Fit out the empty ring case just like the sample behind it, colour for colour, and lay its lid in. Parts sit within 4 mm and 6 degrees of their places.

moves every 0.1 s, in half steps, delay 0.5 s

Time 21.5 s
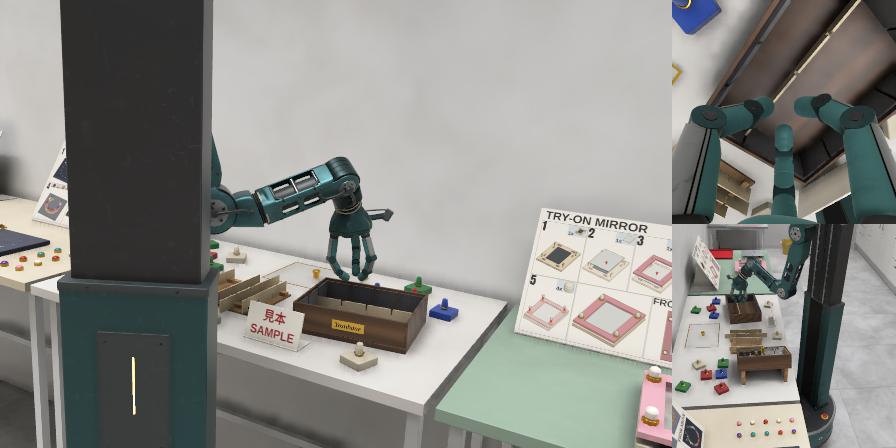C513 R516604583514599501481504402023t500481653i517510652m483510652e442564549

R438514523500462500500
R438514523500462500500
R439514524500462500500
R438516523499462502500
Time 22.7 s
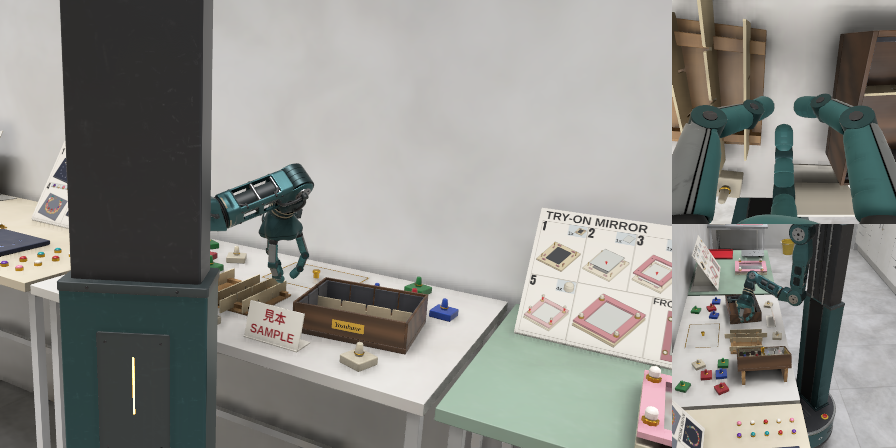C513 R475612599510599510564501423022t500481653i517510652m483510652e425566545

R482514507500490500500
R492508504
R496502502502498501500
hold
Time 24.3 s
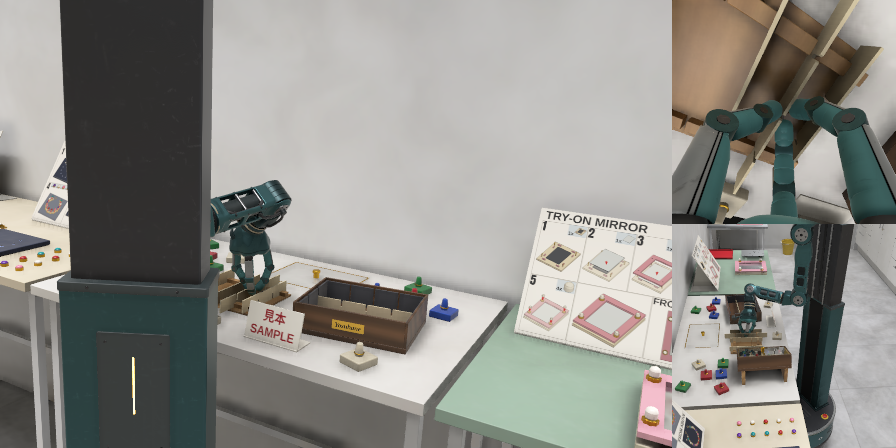C513 R457623605507599512588500452008t500490653i512507652m488507653e423566543

R500490500t500510495i489493493m512493494
R501482498t500516491i482490487m518489489
R505470496500502500500t500518490i481489486m518490488
R512462494500506500500i482489487m515491490
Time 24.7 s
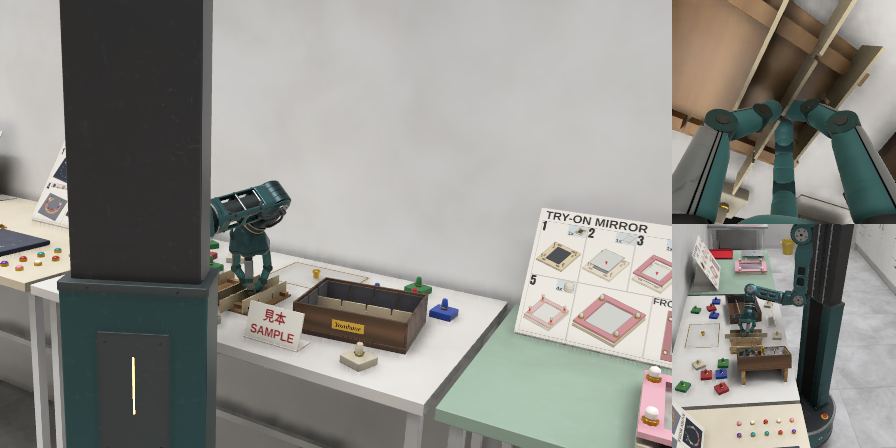C513 R457623605507599512588500452006t500488653i509505653m489506652e423566543

R521458488500514500500t500517491m516491489
R532456481500522500500
R543458473499530502500
R550462467499534502500
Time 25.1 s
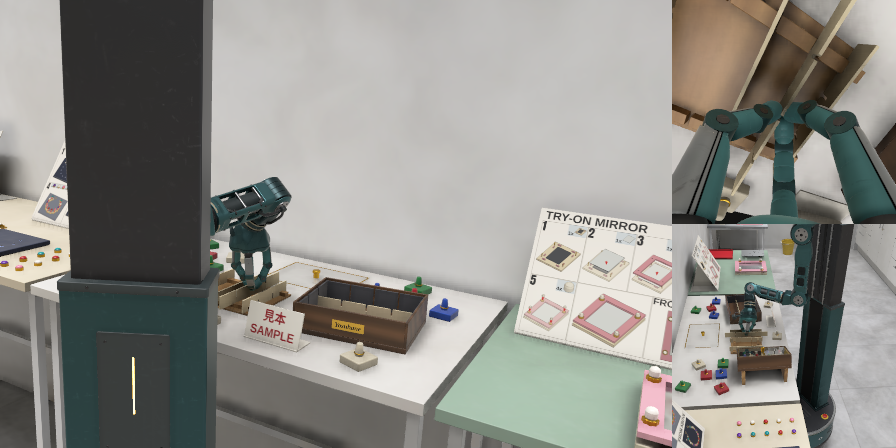C513 R457621605507599512588500452000t500489652i506504652m493504650e423566543

R552468467499536502500
R555472467497538500500
R555476467497538500500
R555480467497536500500
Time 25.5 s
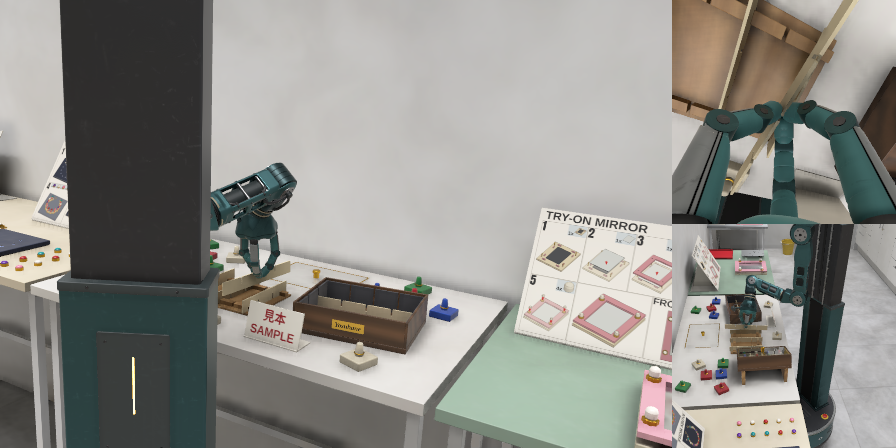C513 R463612602508599511581500442000t500490652i506504651m494504650e423566543

R554486465499536502500
R555490467500538500500
R554492465498538499500
R554494465497538500500
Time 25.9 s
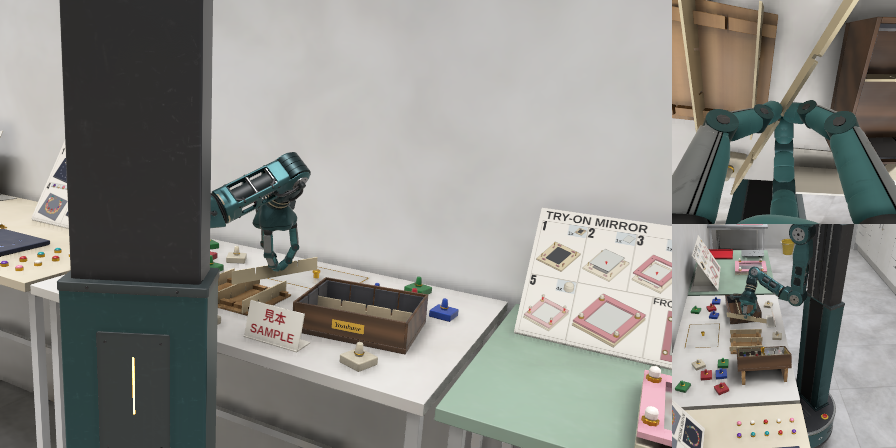C513 R473606595509599508565501424000t500490652i506504651m494504650e425566545

R555496467499538502500
R555498467499536502500
R555498467499536502500
R554500465499536502500
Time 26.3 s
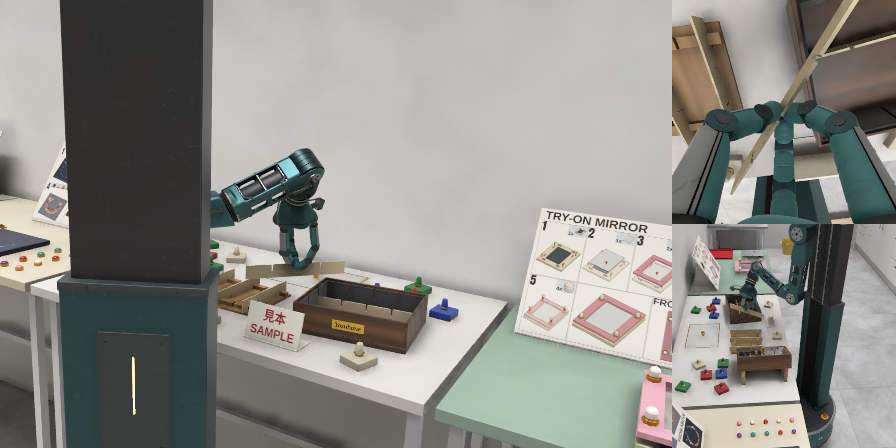C513 R486602587509599505539501408000t500490652i506504651m494504650e428566546

R554500465500538500500
R554502465500538500500
R554504465500536500500
R550506467500534500500
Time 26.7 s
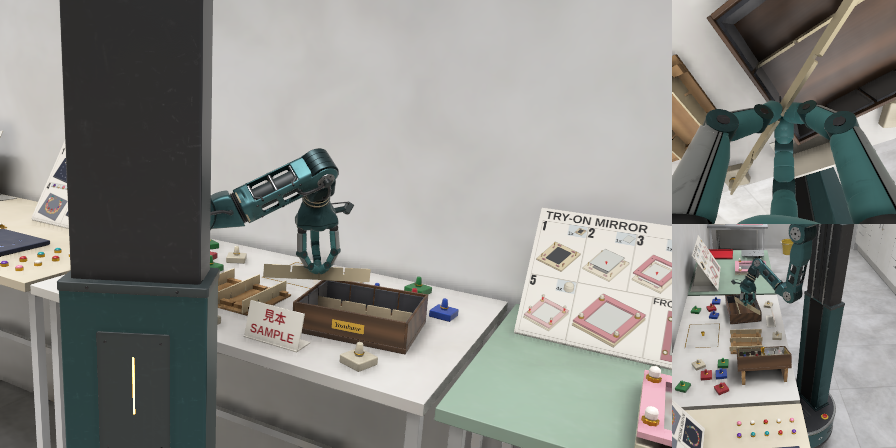C513 R496601581509600502516500401000t500490652i506504651m494504650e433566547

R542510474500528500500
R532512481500522500500
R518514489498514499500
R508514493
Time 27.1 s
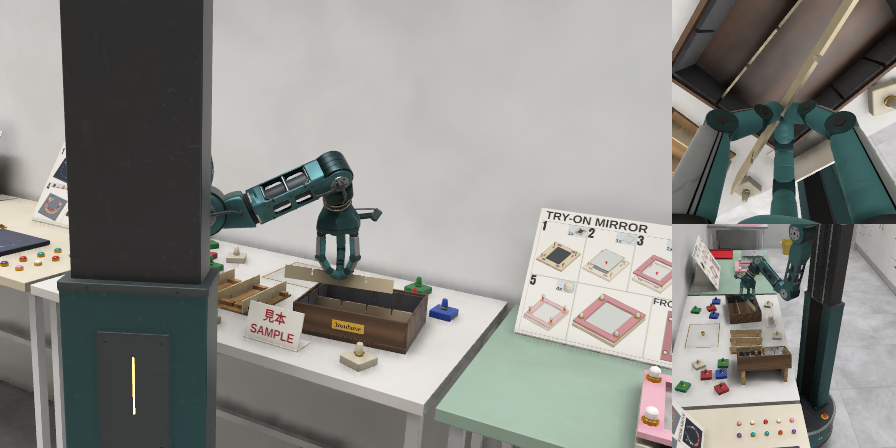C513 R509602572507600499485500401000t500490652i506504651m494504650e439565547

R502508497500502500500
hold
hold
hold
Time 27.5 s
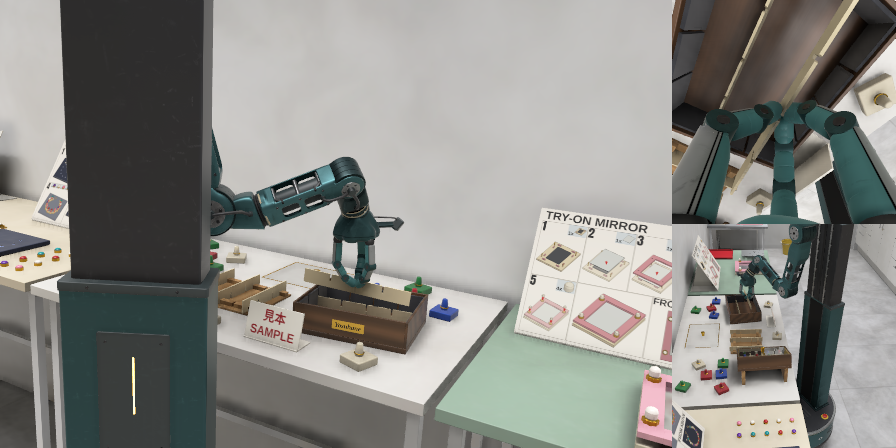C513 R517604567506600498467501405000t500490652i506504651m494504650e444564546

R503504500505498496500
R504508498511498496500
R502510497
R500510497
R500508500
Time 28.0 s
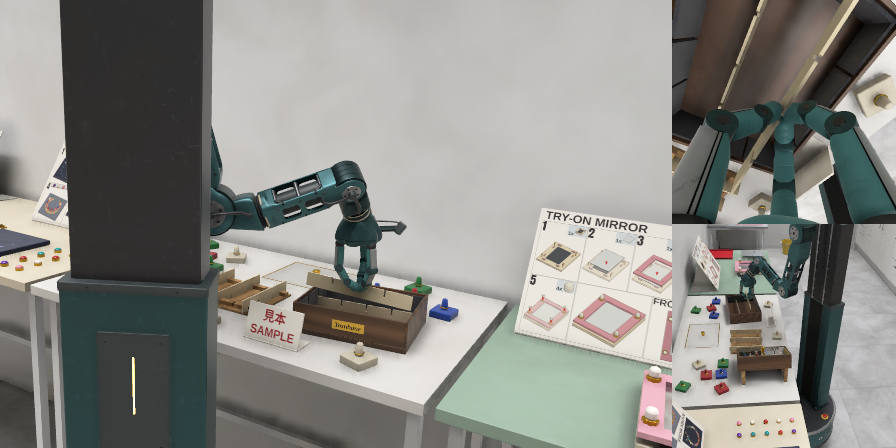C513 R518605566506600498464500407000t500490652i506504651m494504650e444564546

R502506501
R502504504
R502502504
R502502504
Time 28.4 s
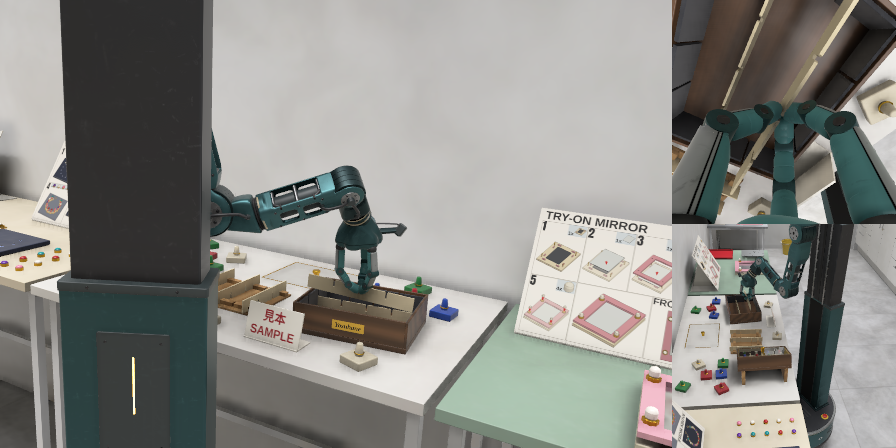C513 R519607566508600503465505406000t500490652i506504651m494504650e443564545

R504502505
hold
R503502500
R500506497500500497500
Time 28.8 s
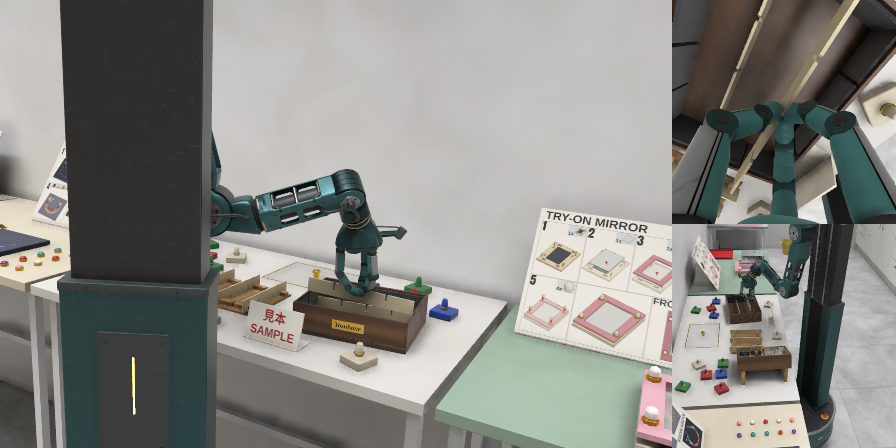C513 R519608566508600503465505406000t500490652i506504651m494504650e443564545

R498508499499500494500
R497508500498500493500
R497508500496498495500
R497506498
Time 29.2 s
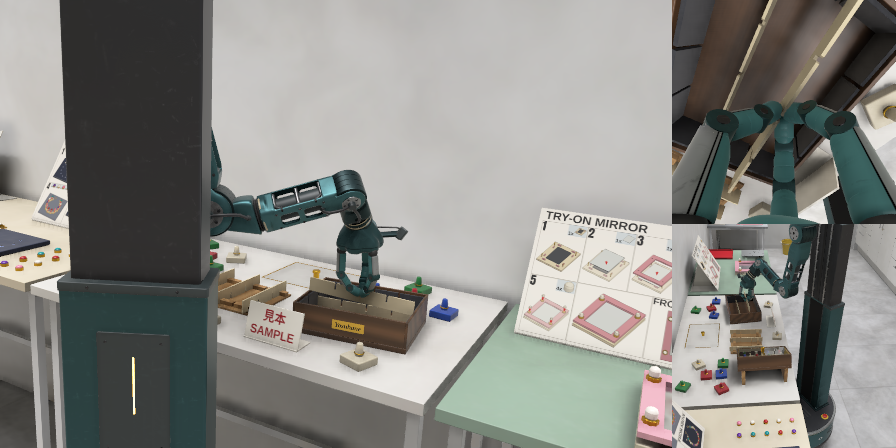C513 R519609567508600503465505406000t500490653i506504651m494503650e444564546

R496504495
R496502495501500498500
R496502495
R498504499
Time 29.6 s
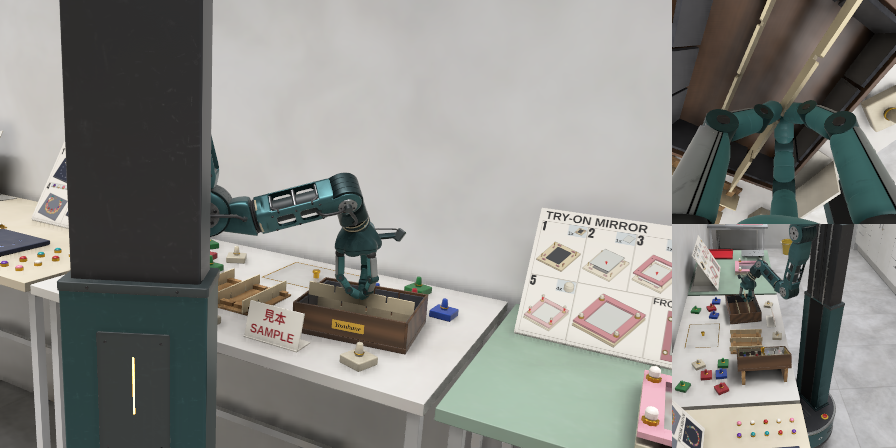C513 R519610567511599502465506406000t500490653i506504651m494503650e442565545

R500506503498502499500
R500508503
R500508503498500499500
hold
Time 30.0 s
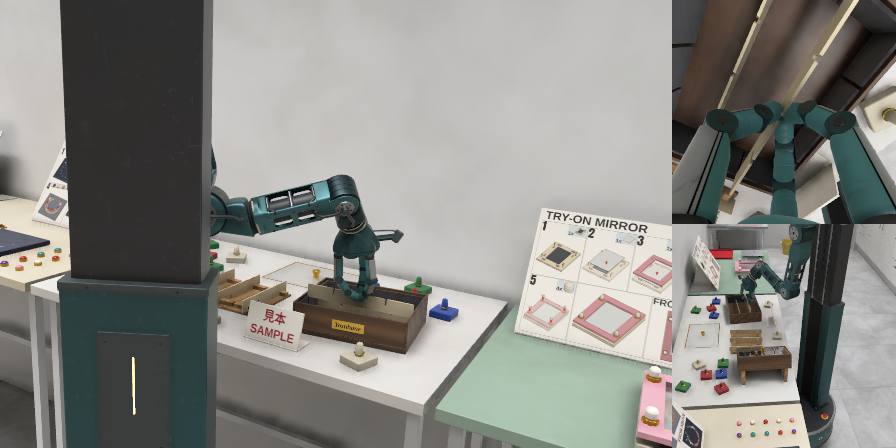C513 R519611566513599501466505406000t500490653i506504651m494503650e440565545

hold
hold
R500508500
R500516500
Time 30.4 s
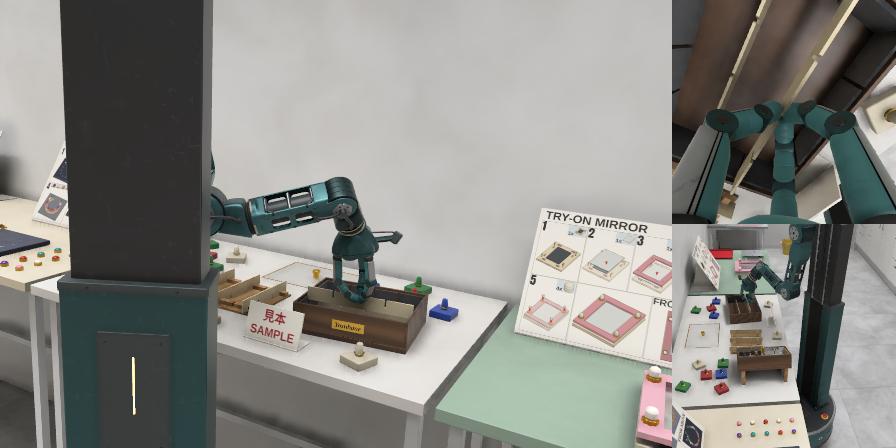C513 R519612566514599501465505406000t500490653i506504651m494503650e439565545

R499524502
R499526502
R499526502
R500526500
R500522500
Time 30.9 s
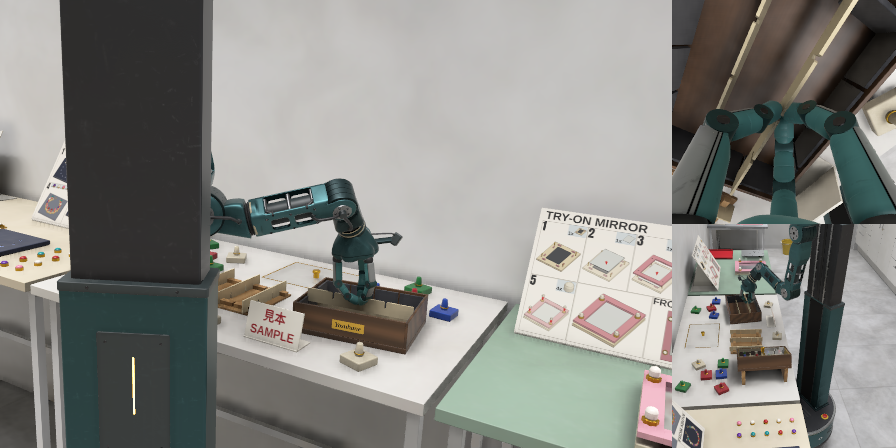C513 R519613566514599500466505406000t500490653i506504651m494503650e439565545

R500516500
R499510502
R500504500
hold
